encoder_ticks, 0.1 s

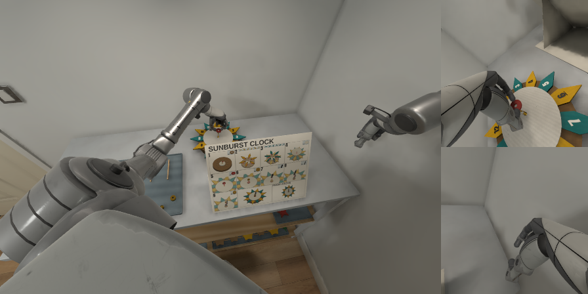R joints 84 49 -81 78 -113 55 -116, 760 -130 1112, 1 14 -99, 99 -10 0, 17, tips 16 28 122, 18 74 124, 7 47 80, -11 44 72. L joints 24 37 4 87 61 -84 -40, 651 435 948, 0 0 -100, -70 71 0, 10, tips 17 -34 122, 18 -71 124, 7 -48 68, -11 -47 61. Torso joints 852. Base. Head 35 48. Camera 121 47 1548, 54 38 -75, 57 -82 0
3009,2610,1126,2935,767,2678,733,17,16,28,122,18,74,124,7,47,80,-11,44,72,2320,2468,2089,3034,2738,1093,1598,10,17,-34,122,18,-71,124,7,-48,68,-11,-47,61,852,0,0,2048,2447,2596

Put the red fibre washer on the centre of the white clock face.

3008,2609,1126,2933,768,2678,731,17,16,28,122,17,73,123,6,47,80,-11,43,72,2320,2467,2089,3033,2737,1095,1596,0,16,-37,121,18,-67,122,7,-48,70,-11,-46,63,852,0,0,2048,2448,2596
